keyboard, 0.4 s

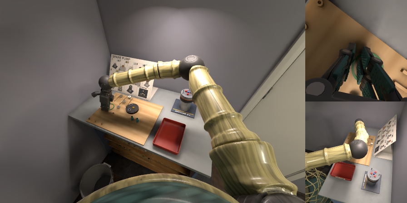R -343 608 588, -30 95 2, 7 0 100, 15. Base. Head -13 43. Camera 1521, 0 68 73, 100 0 0

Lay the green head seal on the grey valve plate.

> x15
